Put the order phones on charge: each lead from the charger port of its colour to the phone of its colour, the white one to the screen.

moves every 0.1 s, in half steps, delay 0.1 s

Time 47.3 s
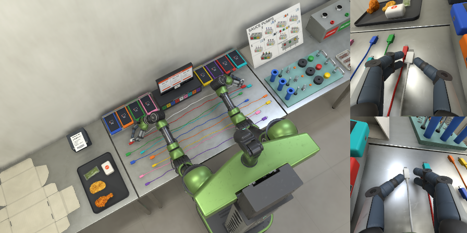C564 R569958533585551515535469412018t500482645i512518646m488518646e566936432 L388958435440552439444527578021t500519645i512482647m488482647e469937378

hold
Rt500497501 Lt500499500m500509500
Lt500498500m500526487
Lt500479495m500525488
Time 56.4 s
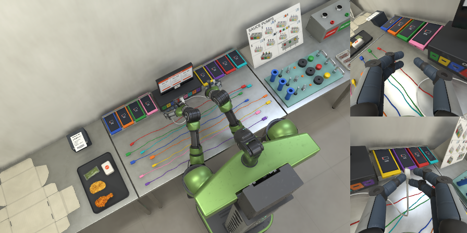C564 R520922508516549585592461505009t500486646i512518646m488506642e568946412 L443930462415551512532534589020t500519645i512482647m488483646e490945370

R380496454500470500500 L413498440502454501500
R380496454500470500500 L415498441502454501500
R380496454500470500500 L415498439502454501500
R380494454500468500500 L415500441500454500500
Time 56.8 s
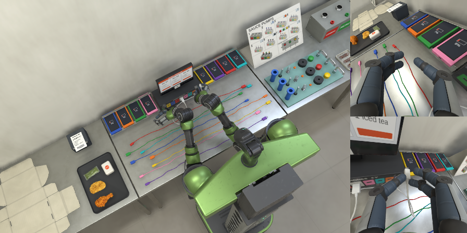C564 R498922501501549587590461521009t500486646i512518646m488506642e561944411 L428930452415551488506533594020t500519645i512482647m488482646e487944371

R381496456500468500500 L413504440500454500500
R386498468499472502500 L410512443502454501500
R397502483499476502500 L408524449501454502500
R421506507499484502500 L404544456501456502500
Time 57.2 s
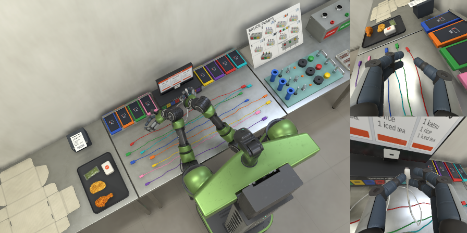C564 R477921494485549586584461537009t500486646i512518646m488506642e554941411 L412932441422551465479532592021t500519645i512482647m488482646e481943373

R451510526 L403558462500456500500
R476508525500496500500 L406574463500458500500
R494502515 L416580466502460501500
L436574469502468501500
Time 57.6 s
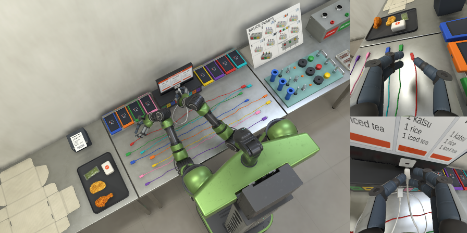C564 R468923498481550585582461542009t500486646i512518646m488506642e549938414 L395943434434551445455532583021t500519645i512482647m488482646e473940376

L455558477502478501500
L477534485502488501500
hold
hold
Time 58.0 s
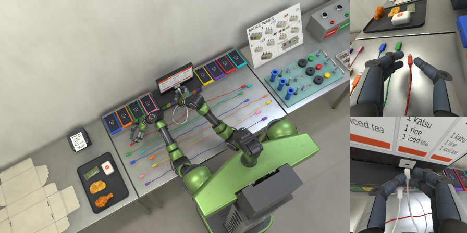C564 R467923498480550585582461542009t500486646i512518646m488506642e549938415 L388953430442552437444532577021t500519645i512482647m488482646e469938377

hold
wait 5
R501498504
R499498512500498500500
R496498513
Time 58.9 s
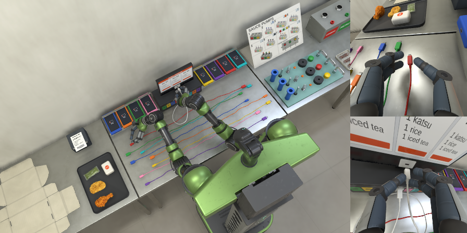C564 R468923498480550585582461542009t500486646i512518646m488506642e549938415 L388953430442552437444531577021t500519645i512482647m488482646e469938377

R497498512
R496498505
R499498504
R501498504
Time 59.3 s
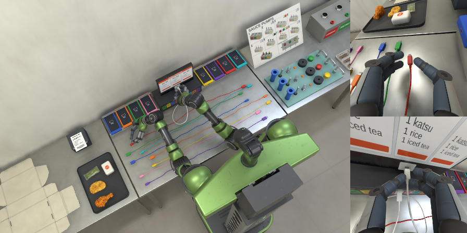C564 R467923500480550584582461543009t500486646i512518646m488506642e548937416 L388953430442552437444531577021t500519645i512482647m488482646e469938377

R503500505 L502498501
R502500507
R500500508
R500500508
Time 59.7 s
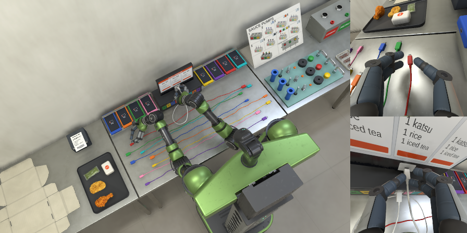C564 R467923501480550584582461543009t500486646i512518646m488506642e548937416 L388953430442552437444531577021t500519645i512482647m488482646e469938377

hold
hold
R497502510
R496502515
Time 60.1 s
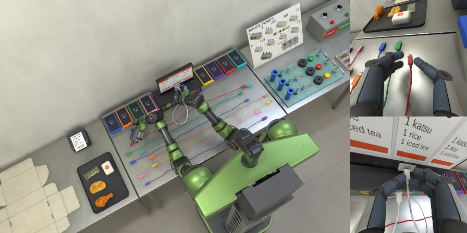C564 R467923501480550584582461543009t500486646i512518646m488506642e548937417 L388953430442552437444531577021t500519645i512482647m488482646e469938377

R495502519
R494500521
hold
R498502514
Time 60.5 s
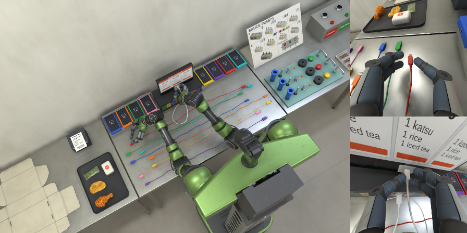C564 R466923502480550584582461543009t500486646i512518646m488506641e547936417 L388953430442552437444531577021t500519645i512482647m488482646e469938377

hold
hold
R500500506t500507498m500486492 L502500501500494500500
R502500499t500501500m500499500 L502498501500486500500
Rt500498500i500502500m500501500 L504498501500476500500
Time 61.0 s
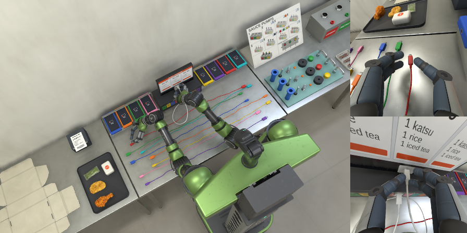C564 R466923502480550584582461543009t500486646i512518646m488506641e547936418 L388953430443552436444531576021t500519645i512482647m488482646e468938377

R503496497t500497500i500503500m500503500 L504496499500470500500
R509480490i500501500 L507496498499472502500
R519464478500502500500i500498500 L505496497500480500500
R548464464499512502500m500499500 L504496499500488500500
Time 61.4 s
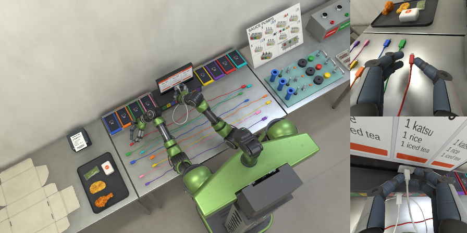C564 R466922502480550584582461543014t500483646i512520646m488508641e548936417 L388953430453551428432531567021t500519645i512482647m488482646e466934383

R577476455501524502500t500498500i500498500m500502502
R601494450501534502500m500505503
R612502450501540502500m500507504
R615508452501544502500m500507503
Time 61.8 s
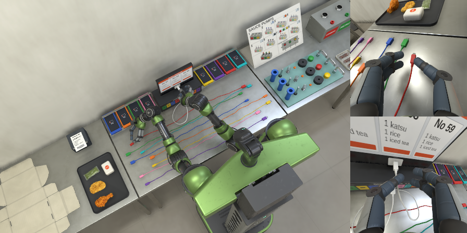C564 R478917495489549586586462533015t500481646i512518646m488510643e551940413 L389952430457551426429531563021t500519645i512482647m488482646e465932384

R614508455501544502500t500500499m500505502
R612510463501546502500
R610512471501546502500m500502501
R605516480501546502500
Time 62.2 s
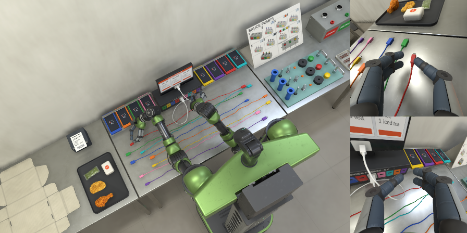C564 R498919487510549587593464510019t500481645i512518646m488517646e559946405 L389952430457551426429531563021t500519645i512482647m488482646e465932385

R601518489501546502500
R594520499501546502500
R589520508501544502500
R587522514501544502500
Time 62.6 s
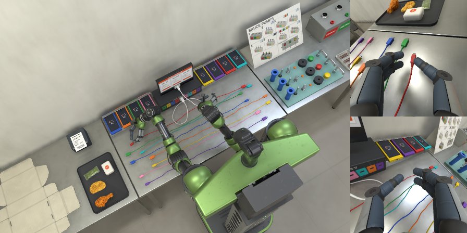C564 R516922485533549581592466483020t500481645i512518646m488518647e565948400 L389952430457551426429531563021t500519645i512482647m488482646e465932385

R585522516501544502500
R583524521501544502500
R580524525501544502500
R576526534501544502500
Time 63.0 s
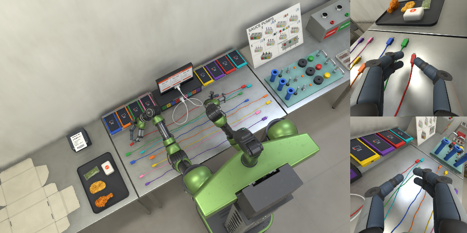C564 R532926487552549570585467459020t500481645i512518646m488518647e569949400 L389952430457551426429531563021t500519645i512482647m488482646e465932385

R572528541501544502500
R566530552501544502500
R562532561503544503500
R557534570503544503500
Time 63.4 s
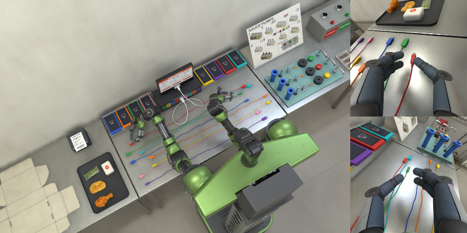C564 R545932494568550553572469438020t500481645i512518646m488518647e569949403 L389952430457551426429531563021t500519645i512482647m488482646e465932385

R553536577501544502500
R552536581501544502500
R551538583501542502500
R554552575501542502500
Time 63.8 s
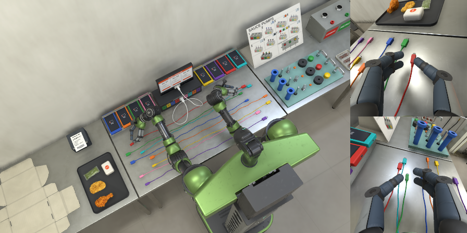C564 R555938507580550533552470420020t500481645i512518646m488518647e566945413 L389952430457551426429531563021t500519645i512482647m488482646e465932384

R554564565503538503500
R547564547503532503500
R538554527501522502500
R523532513501512502500
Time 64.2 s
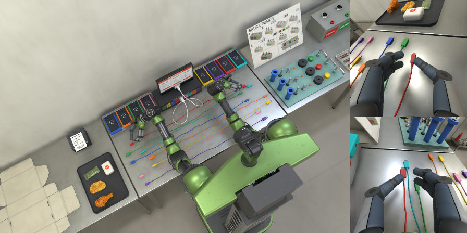C564 R565949519585551513531472409020t500481645i512518646m488518647e565940424 L389952430457551426429531563021t500519645i512482647m488482646e465932384

hold
hold
hold
hold
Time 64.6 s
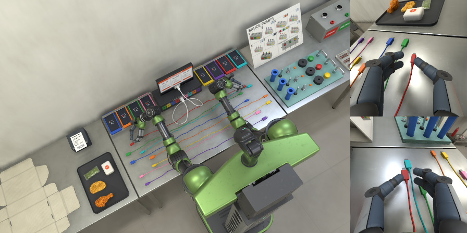C564 R567953521585552509527473408020t500481645i512518646m488518647e566940426 L389952430457551426429531563021t500519645i512482647m488482646e465932384

hold
L501500498
L499500496
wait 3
R513508504 L494510492
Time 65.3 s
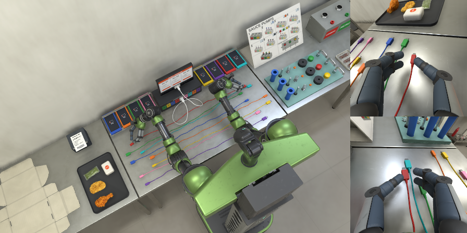C564 R567953521585552509527473408020t500481645i512518646m488518647e566940426 L389953430457551426429531563021t500519645i512482647m488482646e465932384

R524516509500498500500 L489522488
R526524510 L489532488
R517528505 L494530492
R502524499 L499520496
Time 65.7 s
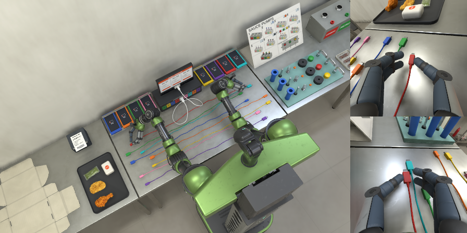C564 R571956522585552510527473408020t500481645i512518646m488518647e567940425 L387957428457551426429531563021t500519645i512482647m488482646e464933383

R491516493
R490506493
hold
hold
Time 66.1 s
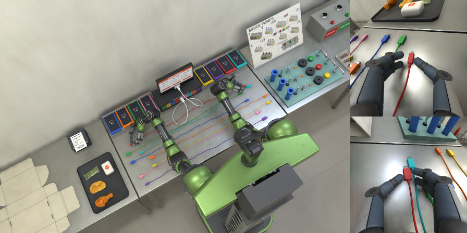C564 R570958522585552510527473408019t500481645i512518646m488518647e568941425 L387958428457551426429531563020t500519645i512482647m488482646e464933383

Rt500500501
hold
Rt500499501 Lm500509500
Lt500498500m500526487
